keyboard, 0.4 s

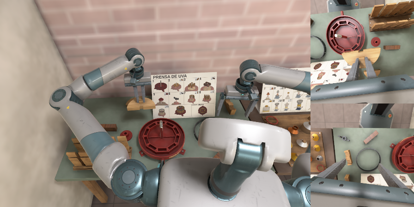R 357 675 574, 0 100 0, -99 0 12, 128. L -110 656 677, 0 100 1, -100 0 -6, 21. Base. Camera 925, -3 71 70, 100 5 0

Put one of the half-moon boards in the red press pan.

L> d69 r35 s40 e2 x21
